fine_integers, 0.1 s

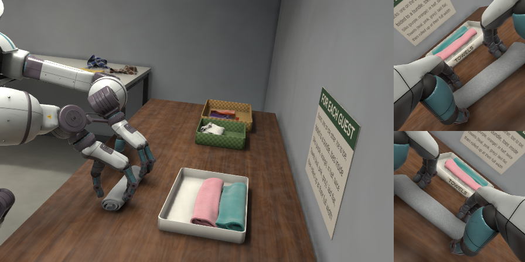R 818 -291 840, 4 0 -100, 99 12 4, 56, tips 21 20 153, 30 96 155, 6 96 155. L 825 -127 840, 4 0 -100, -98 19 -4, 56, tips 21 -20 154, 30 -96 155, 6 -96 155. Base. Camera 1151 -1237 1402, -10 94 -33, 99 14 9
81784,-29085,83972,20603,23244,386,5631,2099,1963,15341,2967,9633,15488,594,9634,15483,82545,-12681,83984,-19834,23959,-493,5550,2078,-2000,15376,2981,-9579,15486,598,-9601,15479,0,0,0

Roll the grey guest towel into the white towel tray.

81821,-29124,83073,20585,23210,375,5663,2114,1934,15342,2963,9645,15487,599,9641,15478,82523,-12703,83048,-19833,23935,-477,5581,2095,-1971,15377,2976,-9587,15484,604,-9596,15475,-2,12,0
